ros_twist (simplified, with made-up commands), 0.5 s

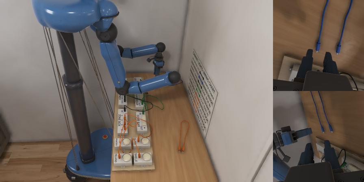R 485 -205 182, 24 76 -61, -20 -57 -80, 25. L 518 12 92, -11 -4 -99, -11 -99 5, 25. Base. Camera -217 -1331 1059, 31 74 -60, 92 -38 1

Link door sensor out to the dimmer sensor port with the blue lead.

right_twist: {linear: {x: 0.000, y: 0.000, z: 0.000}, angular: {x: 0.00, y: 0.00, z: 0.00}}
right_gripper: {position: 0.025}
left_twist: {linear: {x: -0.003, y: -0.008, z: -0.085}, angular: {x: 0.15, y: 0.57, z: 0.04}}
left_gripper: {position: 0.025}
cmd_vel: {linear: {x: 0.000, y: 0.000}, angular: {z: 0.000}}
